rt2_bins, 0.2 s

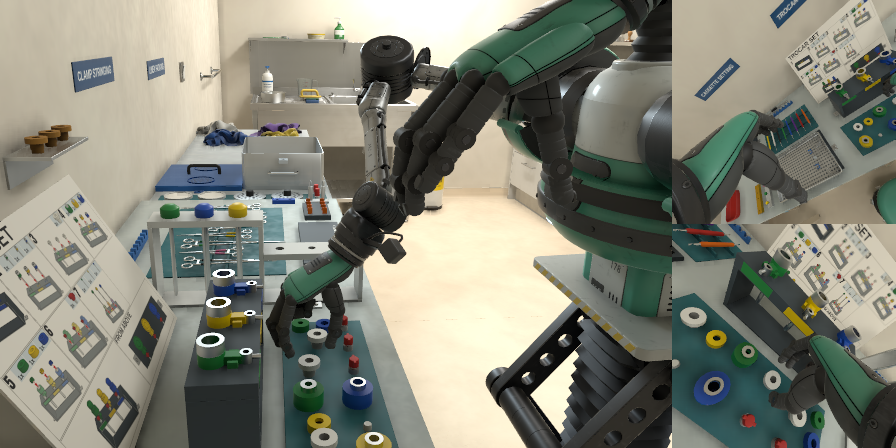R 429 -59 59, 0 0 -100, 99 17 0, 46, tips 15 16 125, 24 77 126, 6 77 125, -10 40 66, -21 39 60. L 324 275 378, 0 0 -100, -100 0 0, 96, tips 15 12 123, 21 -106 124, 4 -106 125, -13 -107 122, -28 -104 102. Base. Camera 476 653 483, -11 -94 -32, -99 11 2

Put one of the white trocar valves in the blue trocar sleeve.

0 128 128 116 128 128 128 132 128 128 128 128 128 128 128 128 128 128 128 128 128 128 128 128 128 128 128 128 128 0 128 128 128 128 128 128 128 128 128 128 128 128 128 128 128 128 128 128
